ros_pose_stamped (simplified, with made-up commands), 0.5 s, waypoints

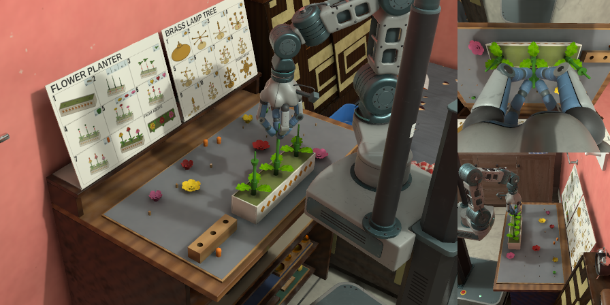R 335 99 219, 0 0 -100, 54 84 0, 15, tips 0 -17 157, 18 0 156, 0 17 157, -17 0 157. Camera -588 1130 1089, 61 -56 -57, -67 -74 1
pose: {position: {x: 0.3347, y: 0.0995, z: 0.2188}, orientation: {x: -0.284, y: -0.959, z: -0.001, w: 0.000}}
gripper: {position: 0.0153}
thumb: {thumb_x: 0.0000, thumb_y: -0.0169, thumb_z: 0.1571}
index: {index_x: 0.0182, index_y: 0.0000, index_z: 0.1565}
middle: {middle_x: 0.0000, middle_y: 0.0174, middle_z: 0.1571}
ring: {ring_x: -0.0170, ring_y: 0.0000, ring_z: 0.1566}

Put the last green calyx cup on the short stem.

pose: {position: {x: 0.3348, y: 0.0996, z: 0.2413}, orientation: {x: -0.284, y: -0.959, z: -0.001, w: 0.000}}
gripper: {position: 0.0297}
thumb: {thumb_x: 0.0000, thumb_y: -0.0242, thumb_z: 0.1571}
index: {index_x: 0.0242, index_y: 0.0000, index_z: 0.1575}
middle: {middle_x: 0.0000, middle_y: 0.0237, middle_z: 0.1573}
ring: {ring_x: -0.0240, ring_y: 0.0000, ring_z: 0.1576}
